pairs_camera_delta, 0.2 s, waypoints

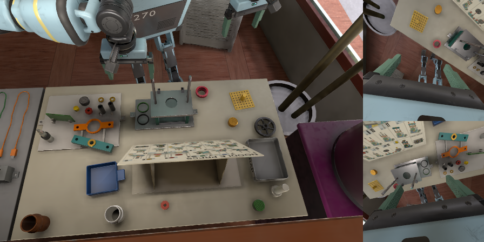R -151 -139 663, -4 44 90, -100 3 -6, 110. L 200 -317 753, -4 44 90, -91 35 -21, 110. Base. Camera 866, 4 -44 -90

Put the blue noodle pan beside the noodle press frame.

R: position x=-17 y=+30 z=+15 rotation rx=-0.3 ry=+3.7 rz=+7.6 grip=-2 | L: position x=+14 y=+12 z=+11 rotation rx=-0.1 ry=+0.1 rz=-0.1 | base forward=+0 left=+0 turn_left=+0.0
